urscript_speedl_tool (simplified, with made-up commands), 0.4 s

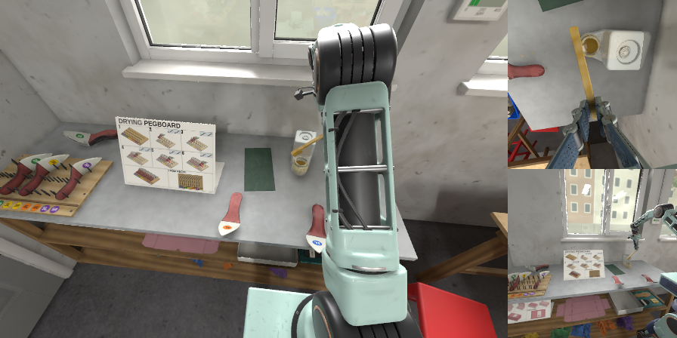R 277 492 629, 31 95 2, -4 -1 100, 13. Base. Head 6 49. Camera 763, 0 75 66, 100 0 0

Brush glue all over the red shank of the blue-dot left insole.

speedl(in_tool([0.026, 0.031, -0.014, 0.00, -0.71, -0.01]), a=5)
rq_move(238)
set_base([0.000, 0.000, 0.000])
set_head([0.00, 0.00])
